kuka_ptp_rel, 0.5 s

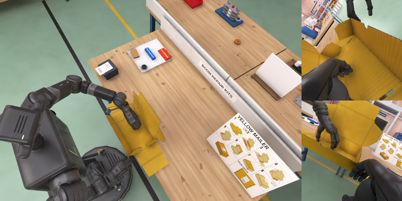R joints -50 1 -7 129 20 -21 -13, 222 -125 824, 35 26 -90, 92 5 38, 46, tips 15 16 124, 21 77 125, 4 78 125, -12 78 121, -28 80 109. L joints 39 36 -64 95 73 -52 -53, 402 71 817, 18 -2 -98, 4 100 -1, 77, tips 15 -1 124, 21 -93 125, 4 -93 125, -12 -94 122, -28 -95 107. Torso joints 376. Base. Camera 243 -389 2060, 26 39 -89, 85 -53 1

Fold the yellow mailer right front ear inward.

R: PTP_REL {A1 -0.19, A2 -3.51, A3 -1.69, A4 -0.03, A5 -3.10, A6 -0.60, A7 -1.16}
R: GRIP(46.3)
L: PTP_REL {A1 -0.03, A2 0.06, A3 0.00, A4 0.10, A5 -0.04, A6 0.02, A7 0.04}
L: GRIP(62.7)
